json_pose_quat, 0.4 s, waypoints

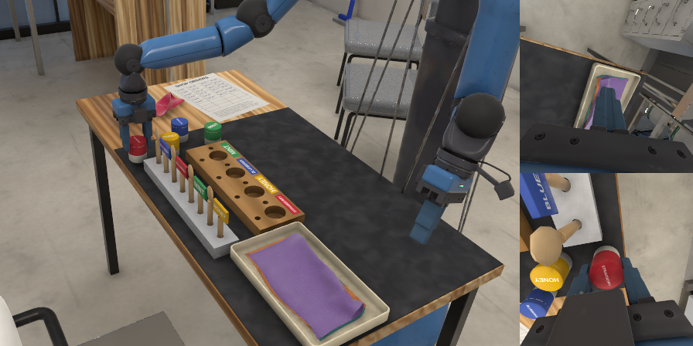R 629 -337 62, 0 0 -100, 100 -4 0, 47. L 412 384 188, 40 6 -91, 90 12 41, 0. Base. Camera 1084 809 790, -50 -67 -56, -82 57 6
{"right": {"position": [0.629, -0.337, 0.062], "rotation": [0.001, 0.721, 0.693, 0.001], "gripper": 0.047}, "left": {"position": [0.412, 0.384, 0.188], "rotation": [0.137, 0.644, 0.736, 0.158], "gripper": 0.000}, "base": [0.000, 0.000, 0.000]}

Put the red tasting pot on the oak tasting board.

{"right": {"position": [0.619, -0.340, 0.100], "rotation": [0.000, 0.721, 0.693, 0.000], "gripper": 0.042}}
